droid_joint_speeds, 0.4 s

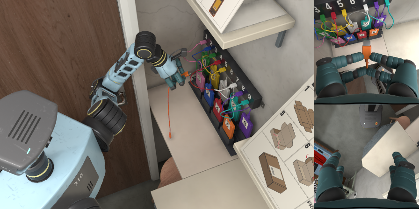R joints 150 29 -103 96 144 -103 -23, 330 -81 565, 0 0 -100, 0 100 0, 112, tips 19 -66 131, 19 66 131, -19 66 131, -19 -66 131. L joints -45 31 105 139 78 -114 102, 165 546 384, 41 31 -85, 58 -81 -2, 9, tips 19 12 107, 19 -13 107, -19 -6 108, -19 5 108. Torso joints 850. Base. Camera 502 -124 1240, -34 50 -80, 87 49 -6

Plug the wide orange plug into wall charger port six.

[0.00, 0.00, 0.00, 0.00, 0.00, 0.00, 0.00, 0.00, 0.000, 0.000, 0.000, 0.000, 0.000, 0.000, 0.000, 0.000, 0.000, 0.000, 0.000, 0.000, 0.00, 0.00, 0.00, 0.00, 0.00, 0.00, 0.00, 1.00, 0.000, 0.000, 0.000, 0.000, 0.000, 0.000, 0.000, 0.000, 0.000, 0.000, 0.000, 0.000, 0.000, 0.000, 0.000, 0.000]
